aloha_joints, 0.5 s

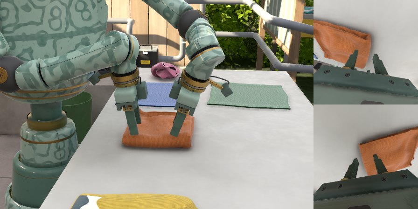R joints 32 -12 -46 83 156 127 138, 386 98 863, -3 20 -98, -76 63 15, 45. L joints 55 28 -59 75 115 -124 -50, 457 178 866, -33 -13 -94, 70 -69 -15, 45. Torso joints 376. Base. Camera 1251 -426 1269, -78 53 -33, 56 83 0
[0.968, 0.480, -1.036, 1.311, 2.010, -2.161, -0.881, 0.40, 0.561, -0.208, -0.806, 1.451, 2.722, 2.213, 2.411, 0.41, 0.376, 0.000, 0.000, 0.000]

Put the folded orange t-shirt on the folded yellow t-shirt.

[0.913, 0.439, -1.014, 1.209, 1.899, -2.088, -0.980, 0.40, 0.551, -0.196, -0.828, 1.345, 2.845, 2.027, 2.478, 0.41, 0.376, 0.000, 0.000, 0.000]
